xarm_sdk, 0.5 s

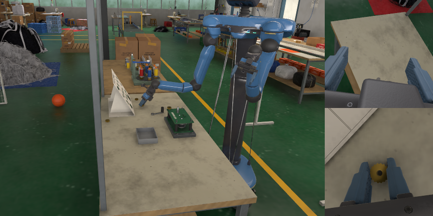R 370 -642 820, 8 -54 -84, -99 -13 0, 27. L 601 214 1239, 84 0 -54, 16 -95 25, 94. Base. Camera 2014 640 1621, -78 -51 -37, -56 83 3
right.set_servo_cartesian([369.5, -641.7, 820.1, -179.7, -33.3, -82.6])
right.set_gripper_position(244)
left.set_servo_cartesian([600.8, 213.9, 1239.5, 155.0, -53.3, 30.3])
left.set_gripper_position(850)
base.move(0.0, 0.0, 0.0)

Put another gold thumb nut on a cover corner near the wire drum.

right.set_servo_cartesian([376.2, -630.1, 843.6, -179.7, -33.3, -81.6])
right.set_gripper_position(0)
left.set_servo_cartesian([600.8, 214.0, 1239.4, 155.0, -53.3, 30.3])
